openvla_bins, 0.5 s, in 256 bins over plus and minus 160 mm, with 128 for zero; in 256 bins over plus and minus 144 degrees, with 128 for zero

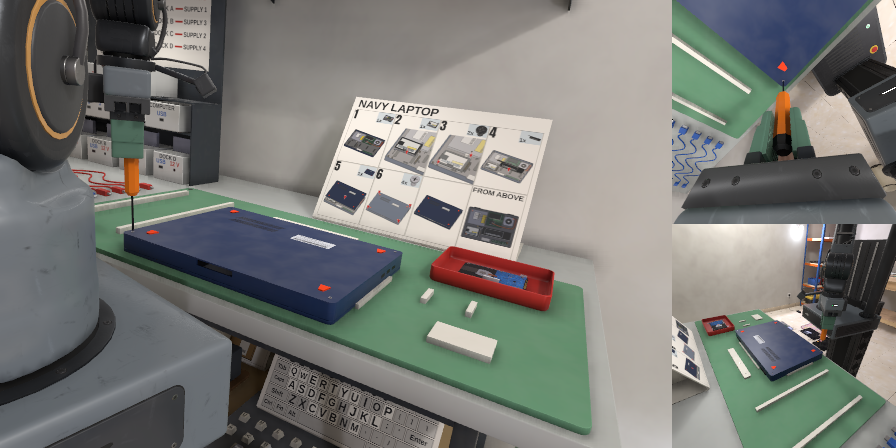R -287 -105 617, -12 96 27, 41 29 -86, 18. Base. Camera 257, 12 -96 -27

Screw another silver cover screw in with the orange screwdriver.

128 127 131 125 158 136 23 128 128 128
